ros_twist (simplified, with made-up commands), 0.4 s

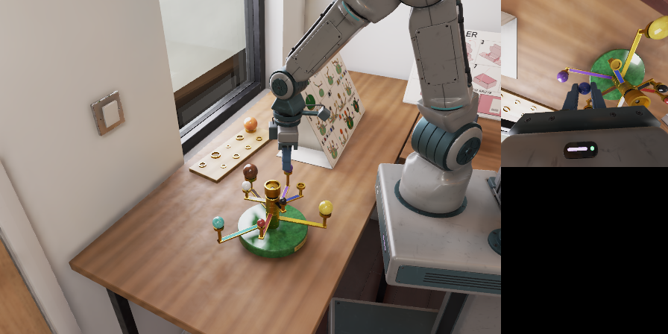R 415 -37 151, 1 0 -100, -14 99 0, 22. Base. Camera 338 831 758, 16 -80 -58, -98 -17 -3

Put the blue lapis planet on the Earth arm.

twist: {linear: {x: -0.091, y: 0.120, z: 0.037}, angular: {x: 0.00, y: 0.01, z: 0.10}}
gripper: {position: 0.000}
cmd_vel: {linear: {x: 0.000, y: 0.000}, angular: {z: 0.000}}
